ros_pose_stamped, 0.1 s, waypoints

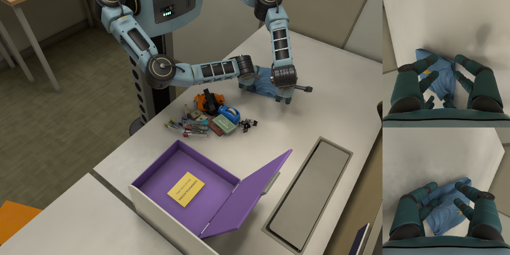R 374 191 789, -26 61 -74, -29 69 67, 30, tips 19 -23 131, 19 23 131, -19 23 131, -19 -23 131. L 541 221 811, -16 60 -78, 36 -70 -62, 30, tips 19 23 131, 19 -23 131, -19 -23 131, -19 23 131. Base. Camera 913 -600 1563, -49 41 -77, 65 76 0
right_pose: {position: {x: 0.3741, y: 0.1906, z: 0.7887}, orientation: {x: 0.186, y: -0.915, z: -0.350, w: 0.070}}
right_gripper: {position: 0.0303}
right_thumb: {thumb_x: 0.0187, thumb_y: -0.0232, thumb_z: 0.1313}
right_index: {index_x: 0.0186, index_y: 0.0233, index_z: 0.1314}
right_middle: {middle_x: -0.0186, middle_y: 0.0233, middle_z: 0.1311}
right_ring: {ring_x: -0.0186, ring_y: -0.0233, ring_z: 0.1307}
left_pose: {position: {x: 0.5405, y: 0.2210, z: 0.8112}, orientation: {x: -0.922, y: -0.203, z: 0.016, w: 0.331}}
left_gripper: {position: 0.0299}
left_thumb: {thumb_x: 0.0186, thumb_y: 0.0234, thumb_z: 0.1313}
left_index: {index_x: 0.0186, index_y: -0.0227, index_z: 0.1311}
left_middle: {middle_x: -0.0186, middle_y: -0.0227, middle_z: 0.1312}
left_ring: {ring_x: -0.0186, ring_y: 0.0227, ring_z: 0.1311}
base: {forward: 0.0000, left: 0.0000, turn_left: 0.000}

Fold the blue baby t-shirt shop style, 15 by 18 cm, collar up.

right_pose: {position: {x: 0.3717, y: 0.1959, z: 0.7889}, orientation: {x: 0.186, y: -0.915, z: -0.350, w: 0.070}}
right_gripper: {position: 0.0294}
right_thumb: {thumb_x: 0.0187, thumb_y: -0.0225, thumb_z: 0.1309}
right_index: {index_x: 0.0186, index_y: 0.0235, index_z: 0.1314}
right_middle: {middle_x: -0.0186, middle_y: 0.0226, middle_z: 0.1314}
right_ring: {ring_x: -0.0186, ring_y: -0.0225, ring_z: 0.1308}
left_thumb: {thumb_x: 0.0186, thumb_y: 0.0234, thumb_z: 0.1306}
left_index: {index_x: 0.0186, index_y: -0.0231, index_z: 0.1312}
left_middle: {middle_x: -0.0186, middle_y: -0.0231, middle_z: 0.1312}
left_ring: {ring_x: -0.0186, ring_y: 0.0230, ring_z: 0.1312}
